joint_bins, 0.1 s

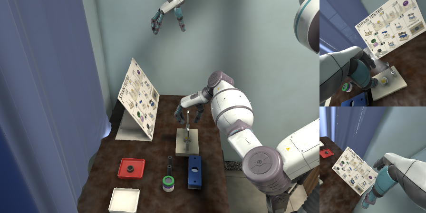R joints -4 146 -36 109 33 17 101, 529 -626 469, 0 0 -100, 100 0 0, 119, tips 21 -14 152, 30 130 154, 6 130 155. L joints 63 5 -87 104 17 -90 79, 501 -274 159, 2 -2 -100, -97 24 -2, 38, tips 21 -29 153, 34 -88 155, 9 -88 155. Torso joints 560. Base. Camera 786 710 976, -12 -80 -59, -99 16 -2

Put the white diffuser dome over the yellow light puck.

128 128 128 128 128 128 128 255 128 128 128 128 128 128 128 128 128 131 130 132 132 132 124 126 102 128 131 128 128 125 128 128 125 128 128 128 128 128
